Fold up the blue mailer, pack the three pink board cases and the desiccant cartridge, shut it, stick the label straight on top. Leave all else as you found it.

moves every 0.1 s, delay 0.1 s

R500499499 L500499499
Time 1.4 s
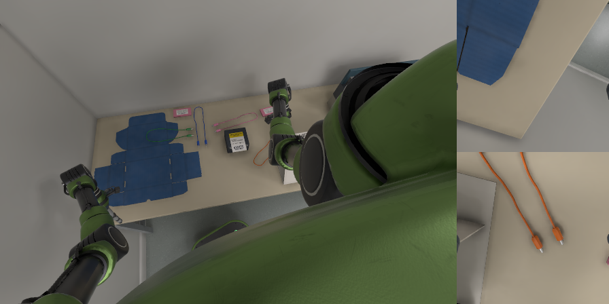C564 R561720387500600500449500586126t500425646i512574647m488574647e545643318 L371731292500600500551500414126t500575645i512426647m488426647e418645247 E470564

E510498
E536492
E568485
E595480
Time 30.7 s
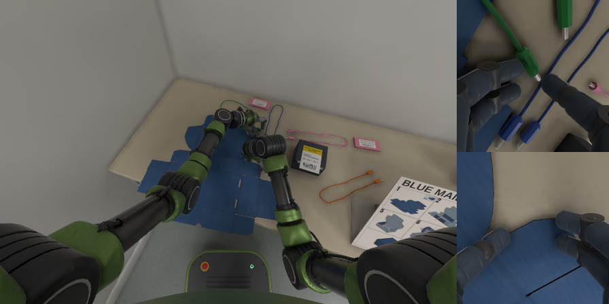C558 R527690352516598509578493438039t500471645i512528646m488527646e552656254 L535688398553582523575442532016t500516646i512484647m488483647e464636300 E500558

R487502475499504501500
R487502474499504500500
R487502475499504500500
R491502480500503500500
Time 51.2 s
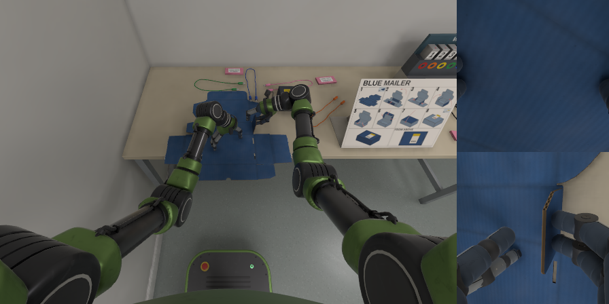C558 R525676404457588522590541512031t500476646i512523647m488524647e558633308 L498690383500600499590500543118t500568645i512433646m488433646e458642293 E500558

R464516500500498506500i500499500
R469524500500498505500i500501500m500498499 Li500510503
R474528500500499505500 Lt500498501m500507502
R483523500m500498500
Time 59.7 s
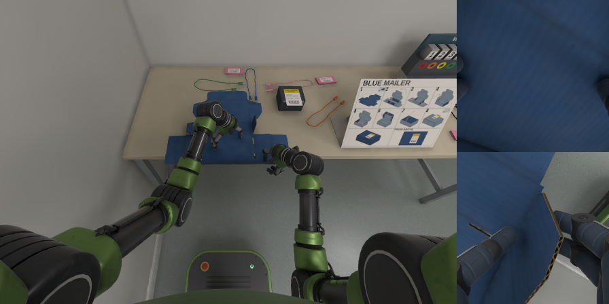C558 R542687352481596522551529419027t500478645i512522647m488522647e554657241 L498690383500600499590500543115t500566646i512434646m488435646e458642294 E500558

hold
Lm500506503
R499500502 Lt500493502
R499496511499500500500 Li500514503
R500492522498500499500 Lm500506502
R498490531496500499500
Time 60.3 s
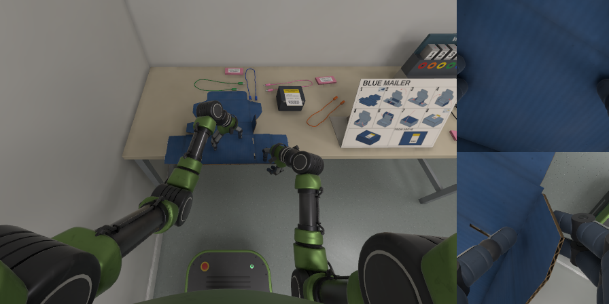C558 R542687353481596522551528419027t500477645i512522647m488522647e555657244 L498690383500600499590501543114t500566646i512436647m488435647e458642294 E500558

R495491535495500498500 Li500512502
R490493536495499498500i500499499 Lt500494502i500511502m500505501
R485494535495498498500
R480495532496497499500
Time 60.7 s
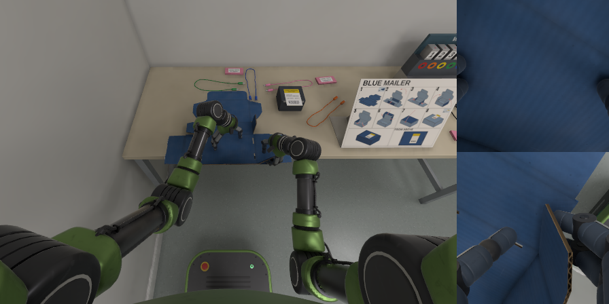C558 R540684363483597517552523418028t500477645i512522647m488523647e555656258 L498690383500600499590501543114t500566646i512436647m488435647e458642294 E500558

R475496528496496500500 Li500510502
R470497522495493501500m500497499 Lm500504501
R466498517494489502500 Li500509502
R464499510492484504500 Lt500495501
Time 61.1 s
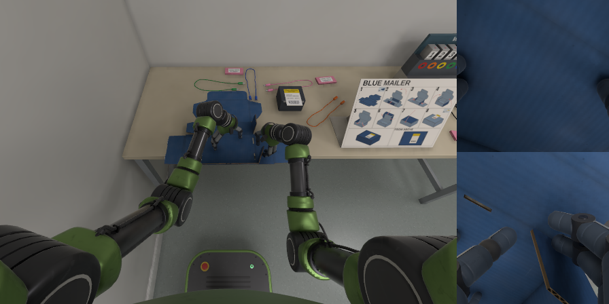C558 R534683371483598512555520419028t500477645i512521646m488523647e554655267 L498690383500600499590500543114t500566646i512436647m488435647e458642294 E500558

R463500504491481505500m500497499 Li500509502
R464501496492479507500m500497499 Lm500504500
R466502490493478508500 Li500508502
R469503484494477510500m500497500
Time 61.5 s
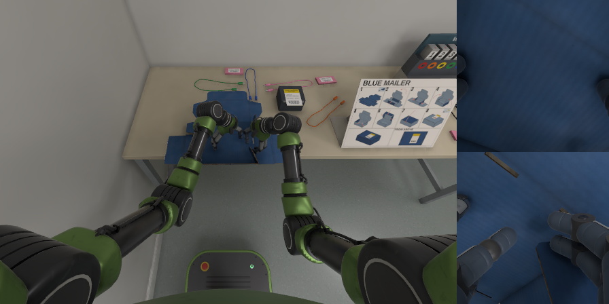C558 R521683372477597498570516430027t500477645i512521646m488521646e552651278 L498690383500600499590500543114t500566646i512435647m488435647e458642293 E500558

R472504479494477510500m500498500 Lt500496502m500503501
R476506475495479510500
R480508473496482509500 Li500507502m500502501
R487507479497487507500
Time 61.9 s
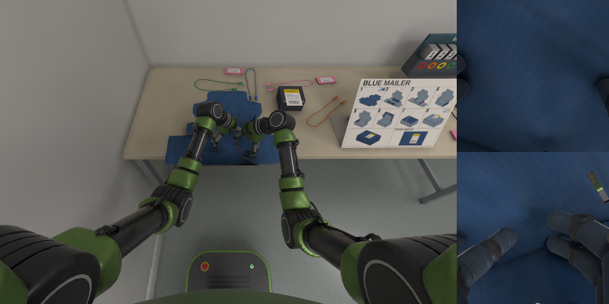C558 R513684365469594486583520448026t500477645i512521646m488519646e552651279 L498690383500600500590500543113t500566646i512435647m488436647e458642293 E500558

R494503488498494504500m500501500 L497512497t500496500i500506501m500503500
R503495501501503499500 L496499496t500490502i500510502m500509502
R510488511503512495500m500502501 L494484495t500477503i500519503m500519503
R516480518504517492500 L491470494500499499500t500461501i500530502m500530502
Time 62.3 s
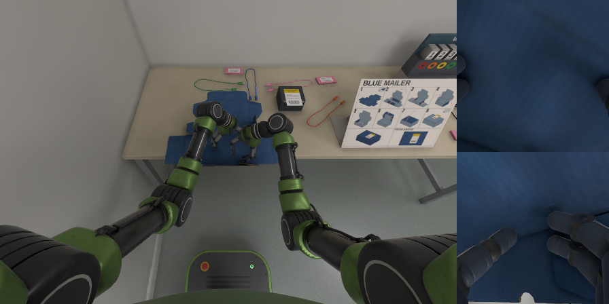C558 R511685361466593483585522452026t500477645i512521646m488519646e552651277 L498690382500600499590500543110t500565646i512438647m488438647e458643292 E500558

R520473520505520491500i500501500m500503501 L489459493501497499500t500463498i500528500m500528500
R524465521505520491500m500503500 L486456492501496498500t500471493i500524496m500523496
R527459522505520492500t500499500i500502500m500503500 L483459490501496498500t500511498i500496498m500495498
R530453523504516493500m500501500 L479464489501495498500t500527500i500481499m500481499
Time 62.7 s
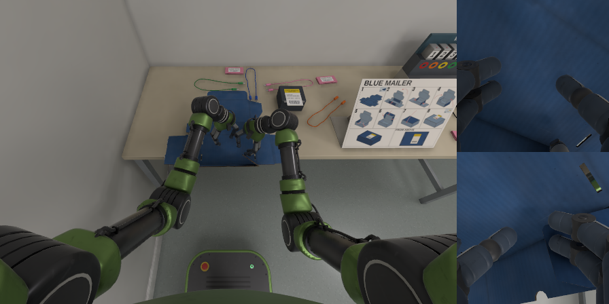C558 R516678366472596492577518439027t500477645i512522646m488522647e552651276 L495680380501600500589499545040t500526645i512468648m488468648e457643291 E500558

R530452521503512495500 L476468489502494498500t500508501i500499500m500499500
R522462515 L473473487502493498500t500503500i500499500m500499500
L471476486502493497500t500504499i500496499m500496499
L469480484502493497500t500509500
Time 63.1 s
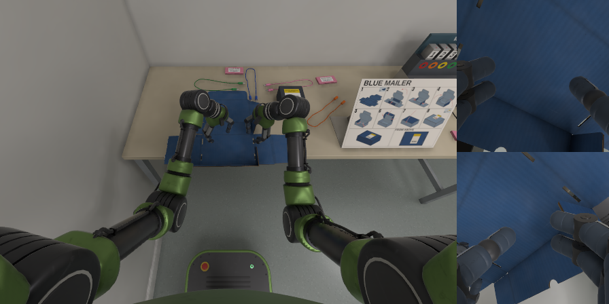C558 R526664374477597500568516428029t500476645i512523646m488523647e553648283 L488669376504600502586496551060t500539646i512462647m488462647e453646287 E500558

L468483483502492497500t500503500i500497500m500497500
L466488482502491497500t500499500i500499500m500501500
L465492481503491497500t500496500i500504500m500504500
L465496480503491496500t500496500i500504500m500504500
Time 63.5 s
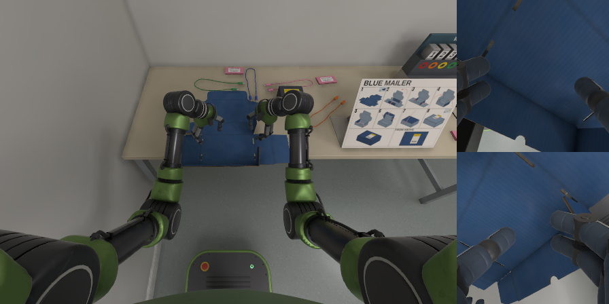C558 R527662374477597500568516428029t500476645i512523646m488523647e554648284 L478664372507600505581491558071t500545646i512456647m488456647e449649281 E500558

L465499480503490496500t500486498i500511499m500511499
L465502479503490496500t500496500i500505500m500505500
L465506479503490496500t500490498i500508499m500508499
L466510478503490496500t500500501i500502501m500502501
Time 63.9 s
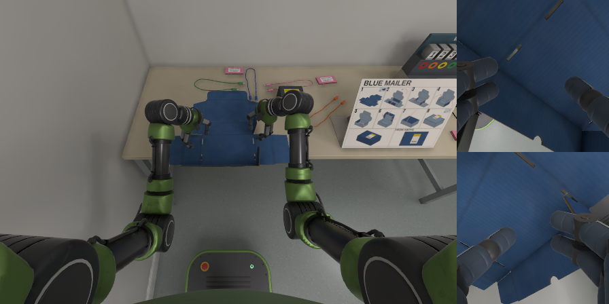C558 R527662374477597500568516428029t500476645i512523646m488523647e554648284 L467664366511599509574486565055t500536645i512464646m488464646e445653272 E500558

L467514479503490496500t500492500i500506500m500506500
L468517478503489497500t500499501i500502500m500502500
L469520478503489497500t500493499i500506499m500506499
L472524478503490497500t500483495i500514497m500514497
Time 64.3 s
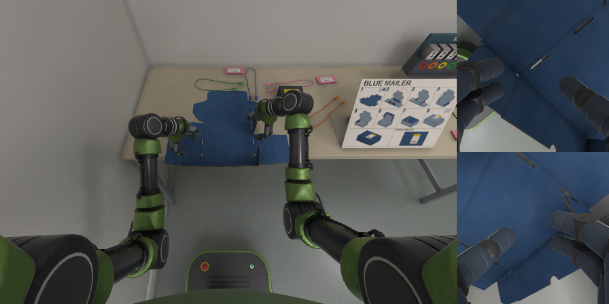C558 R527662374477597500568516428029t500476645i512523646m488523647e554648284 L457668360514598514566480573045t500531645i512468646m488468646e443655260 E500558

L474528478503490496500t500496500i500504500m500504500
L477532479503491496500t500500501i500503501m500503501
L480535480503491496500t500498501i500502501m500502501
L483539480503491497500t500485495i500512497m500512497
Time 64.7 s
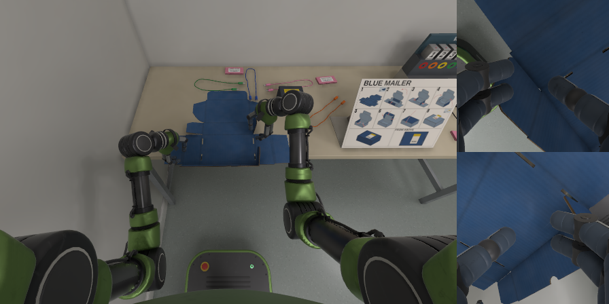C558 R527662374477597500568516428029t500476645i512523646m488523647e554648284 L449676354517597518557475578032t500524644i512475646m488475646e444657248 E500558

L487539481503491497500t500500501i500501500m500501500
L491530486t500492497i500508498m500508498
Lt500508503i500497502m500497502
Lt500505502
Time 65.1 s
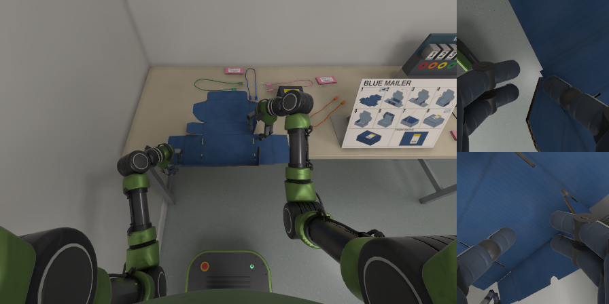C558 R527662375477597500568516428029t500476645i512523646m488523647e554648284 L445687349518596522549472582017t500516643i512482645m488482645e446657239 E500558

L500502498m500496502
hold
R499500499501499499500t500497500i500503500m500503500
R494504499504491496500
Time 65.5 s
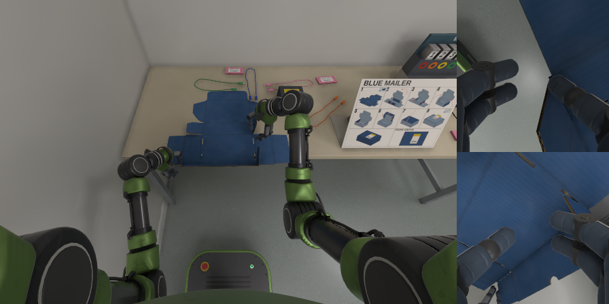C558 R527662375477597500568516428030t500476645i512523646m488523647e554648284 L445689348518596523549471583026t500522645i512479646m488479647e446657238 E500558

R487509499507481492500t500496500i500504500m500504500
R482515500510473488500t500496500i500504500m500504500
R480518500512470487500t500496500i500504500m500504500
R479521499512469486500t500495500i500504500m500505500
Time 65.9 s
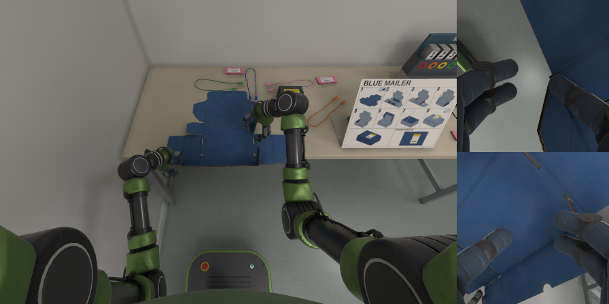C558 R523665375485599504581514443039t500472645i512528646m488527647e551648284 L445689348518596523549471582026t500522645i512479646m488479647e446657238 E500558

R479524499512468486500i500504500
R479528499512468486500t500495500i500505500m500505500
R479534499512468487500
R481545499511471488500t500496500i500504500m500504500
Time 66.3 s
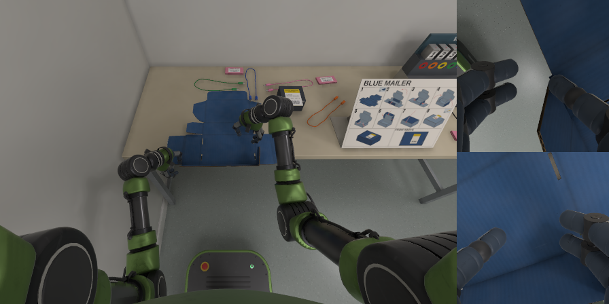C558 R517673375498599514597506475049t500467645i512532646m488532647e548649283 L445688348518596523549471582026t500522645i512479646m488479647e446657238 E500558

R484553499510476490500t500497500i500503500m500503500
R489547498507484493500
R495534499
R498522499
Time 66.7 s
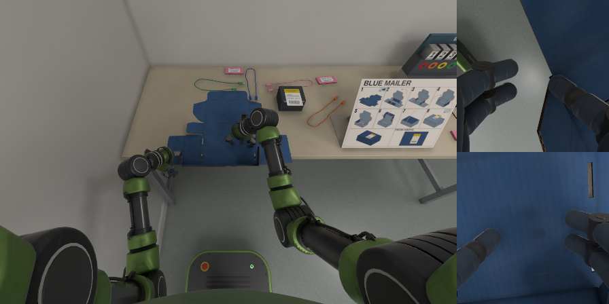C558 R513688375503597523600497500055t500463645i512535646m488535647e547650279 L445689348518596523549471582026t500522645i512479646m488479647e446657238 E500558

R500516499
R501515499
R501515499
Rt500498501
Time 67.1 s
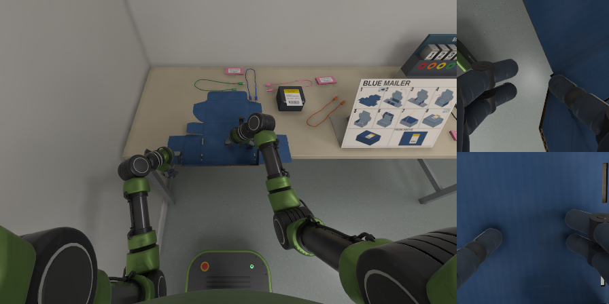C558 R512690377503597526600496501055t500464645i512536646m488537646e547650281 L445688349518596523549471582026t500522645i512479646m488479647e446657240 E500558

hold
Rt500497501
Rt500497502m500498502
Rt500496502
hold
Rt500495502m500497502 L501501502
L501501503
Rm500497502
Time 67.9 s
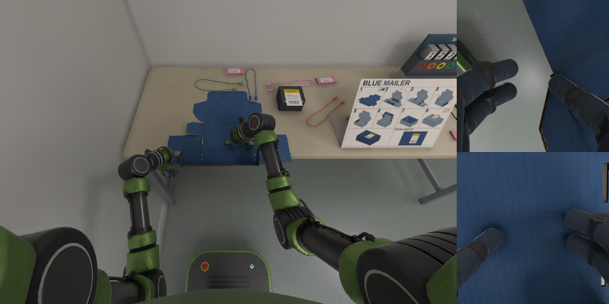C558 R512690377503597525600497501054t500465646i512536646m488537646e547650281 L445689349518596523549471582026t500522645i512479646m488479647e446657240 E500558

Rt500495501 L500501503
Rt500494501
hold
hold
Rt500494501 L512499503
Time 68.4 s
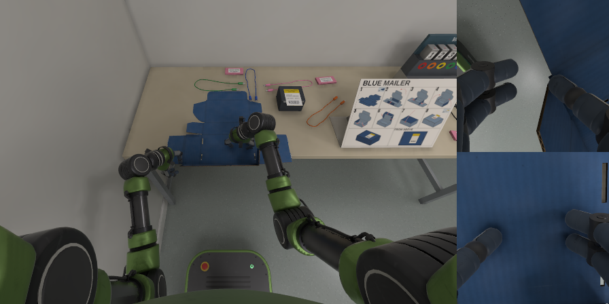C558 R512689377503597525600496501055t500464646i512536646m488536646e547650281 L445689350518596523549471582026t500522645i512479646m488479647e446657241 E500558

L524498504
L535498504
Rt500493501 L536498505
L527494512499500500500
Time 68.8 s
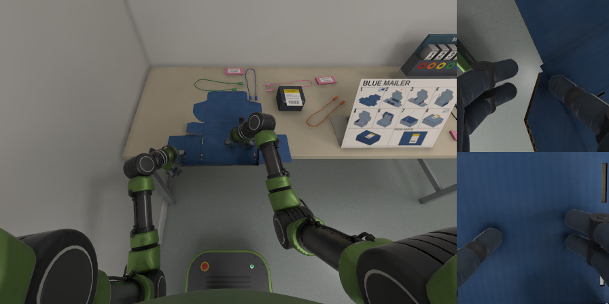C558 R512689377503597525600496501055t500464646i512536646m488536646e547650281 L452688351518596523549471582026t500522645i512479646m488479647e445657240 E500558

Rm500498502 L515490522497500501500
L508487531496500501500
L506487535495500501500
L510489536495501501500
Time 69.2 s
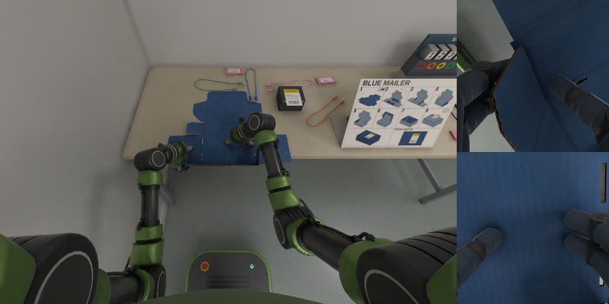C558 R512689377503597525600496501055t500463646i512536646m488536646e547650281 L457686355517596521549474583027t500522645i512478647m488479647e444657246 E500558

Rt500493501 L513491535495502501500
L519493533496503501500
L524494529496504501500
L529496524495507499500m500503499
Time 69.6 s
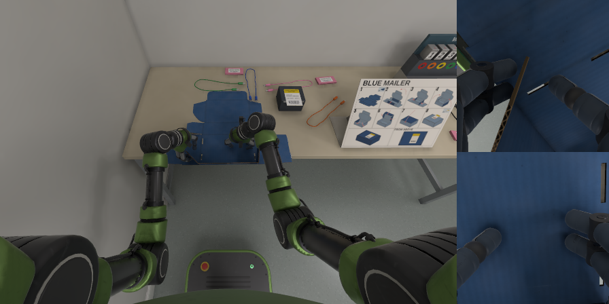C558 R512689377503597525600496501055t500463646i512536646m488536647e547650281 L461682367516598515551479583028t500522645i512478647m488476647e444656263 E500558

L533497518494511498500
Rm500499502 L535500512492516496500m500504499
Rt500492501 L536502506491519494500m500504499
L535504500491521493500
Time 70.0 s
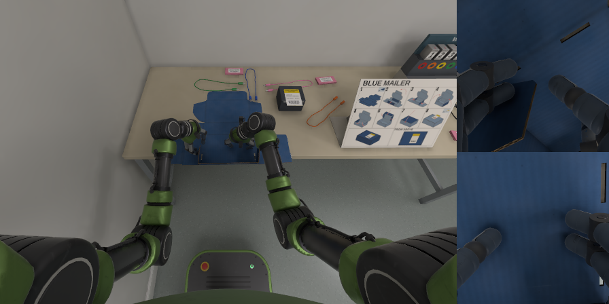C558 R512689377503597525600496501055t500463646i512536646m488536647e547650281 L471682372519598506560483578027t500522645i512478647m488478647e446653273 E500558

L534505493492522492500m500503499
L531506487494523490500
L528507482495523489500
L523509477495521489500m500501500
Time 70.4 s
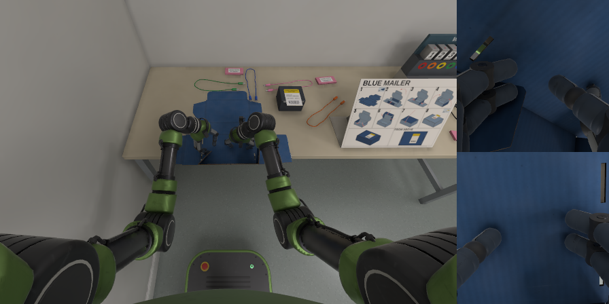C558 R512689377503597525600496501055t500463646i512536646m488535647e547650281 L481683369527596493576483563026t500522645i512478647m488480646e447651278 E500558

Rm500500502 L519510475496518491500
L513508481497512493500m500499500
L506504489498506497500
L497496501500497501500m500498501
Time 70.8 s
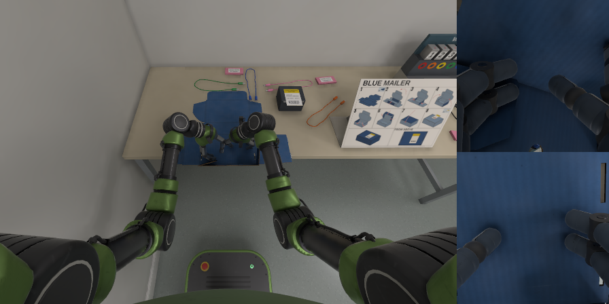C558 R512689377503597525600496501055t500463646i512536646m488535647e547650281 L487685362534593484584478549026t500522645i512478647m488481646e447651278 E500558

L490487511502489505500
L483479517504483507500m500498501
Rm500501502 L479473521505480509500t500501500i500499500m500498500
L475465523505479509500m500498500
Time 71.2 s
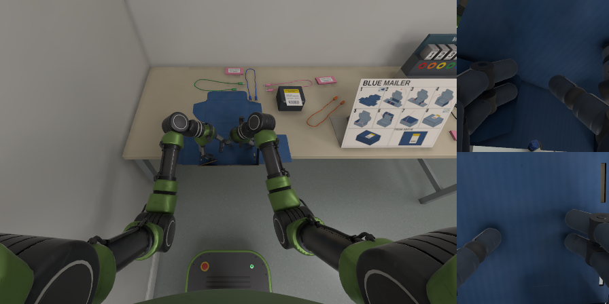C558 R512689377503597525600496501055t500463646i512536646m488535647e547650281 L484681365531594489580480557027t500522645i512478647m488479647e447651277 E500558

L472458524505480509500m500497500
L470451523504484507500t500501500m500499500
L468451523503490505500
Rt500491500 L465465528505504502500
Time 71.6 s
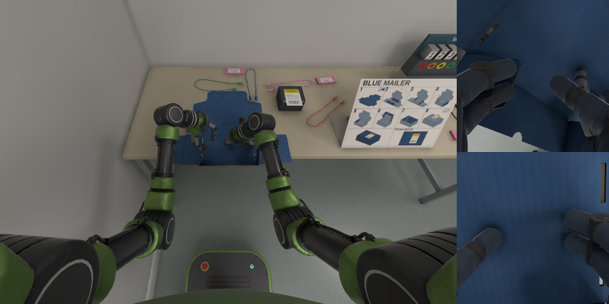C558 R512689377503597525600496501055t500463646i512536646m488535647e547650281 L476669372524597499568484571029t500524645i512477647m488477647e446650281 E500558

L462484535508517499500
L460502541510528497500
Rt500492501m500502502 L459512545512533496500
L460518546513535496500
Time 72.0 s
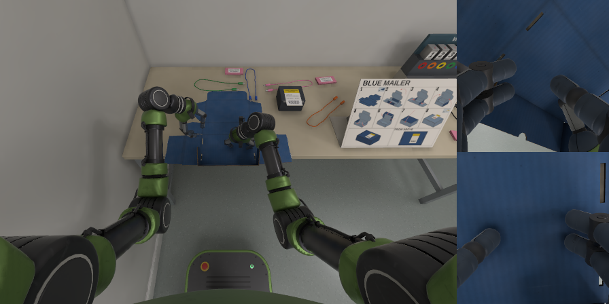C558 R512690377504597525600496501055t500463645i512536646m488535646e547650281 L464663382524597503579478558030t500524645i512477647m488477647e441644292 E500558

L461524545513535496500
Rm500502502 L464531543512533496500
L468539540512531496500
Rt500491502 L477547533510525497500
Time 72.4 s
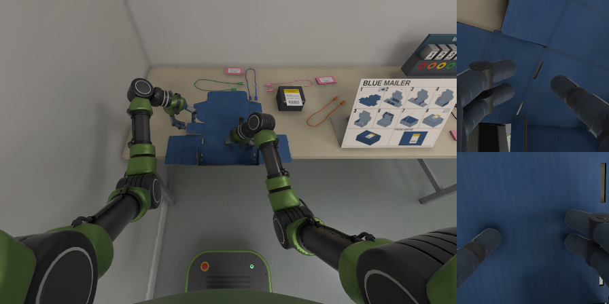C558 R512690377504597525600496501055t500463645i512536646m488536646e547650281 L453670396530595506593470522030t500524645i512477647m488477647e433633307 E500558

Rm500503502 L487554525508519498500
L494549515505513499500
L499534507
hold
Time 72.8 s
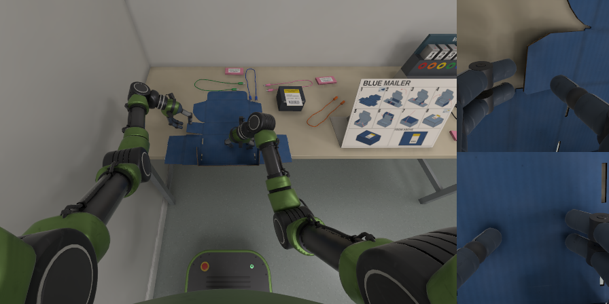C558 R512689376503597525600496501055t500464645i512536646m488536646e547650280 L448685404534594507594466500030t500524645i512477647m488477647e430620318 E500558

hold
L500503500
hold
Rt500490501
L504501500
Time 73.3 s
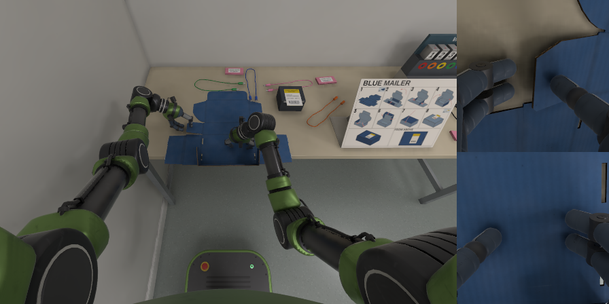C558 R512689377503597525600496501055t500464646i512536646m488536646e547650280 L448688404534594507594466498030t500524645i512477647m488477647e429620319 E500558

L510501500
Rt500489501 L516501500
L520501500
L522500500
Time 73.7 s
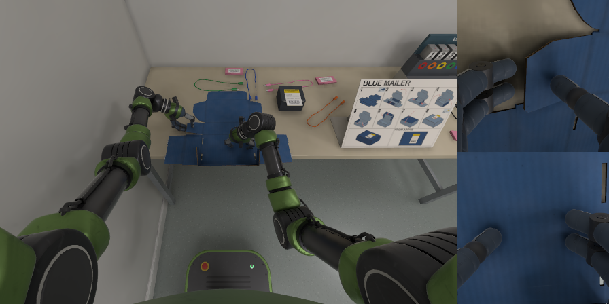C558 R512689377503597525600496501055t500464645i512536646m488536646e547650280 L452688404534594507594466498030t500524645i512477647m488477647e431621318 E500558

L523499501
L523492502502499499500
L521482501506500497500
Rt500489501 L521474499510500496500
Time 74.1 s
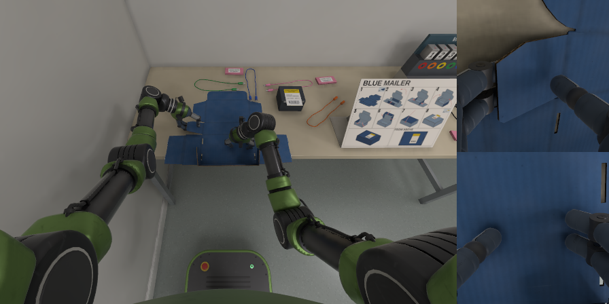C558 R512689376503597525600496501055t500463645i512536646m488536646e547650280 L458686404534594509594466498030t500524645i512477647m488477647e435624316 E500558

L524471498513501495500
L528474497513501495500
L533479498511501495500
L536487499508501495500
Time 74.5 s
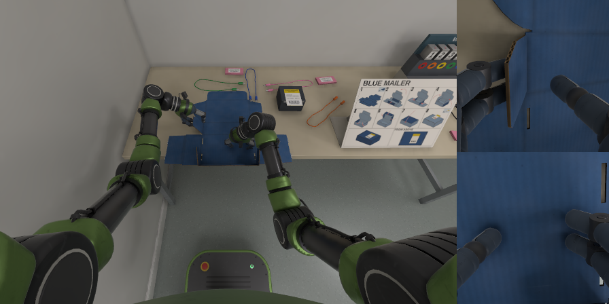C558 R512689377503597525600496501055t500463645i512536646m488536646e547650280 L466678403539590521592462493031t500524645i512476647m488477647e438633308 E500558

Rt500488501 L539495500505501494500i500502499
L539504500502502494500
L537512501501502494500
L533521500500502494500
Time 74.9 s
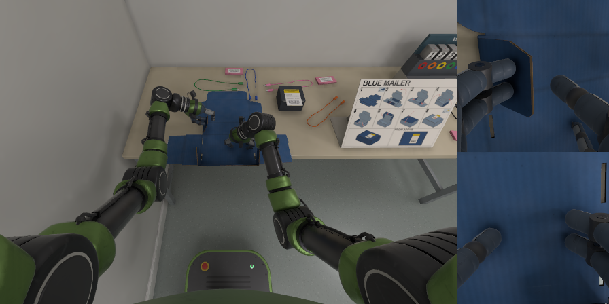C558 R512689377503597525600496501055t500463645i512536646m488536646e547650281 L478677403544587524590457489030t500524645i512477646m488476647e442634306 E500558

Rm500504501 L528528500500501494500
L521527500500501495500m500502499
L513519500m500502500
Rm500504502 L502500501498500501500i500499500
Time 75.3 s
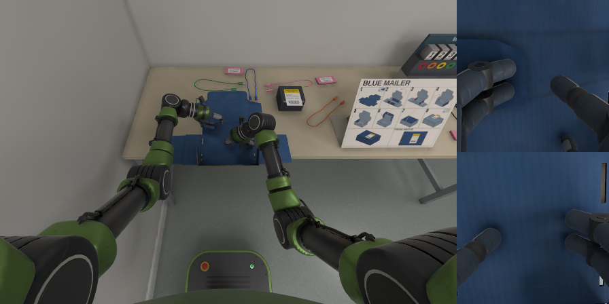C558 R512690377503597525600497502055t500463645i512536646m488536646e547650280 L486684403549584523587452488029t500524645i512477646m488477646e444633308 E500558

R500515499499500499500 L491478502495499506500
L480463503491498512500t500501500m500499500
L470457505487497518500m500498500
Rm500505502 L463463505484496522500
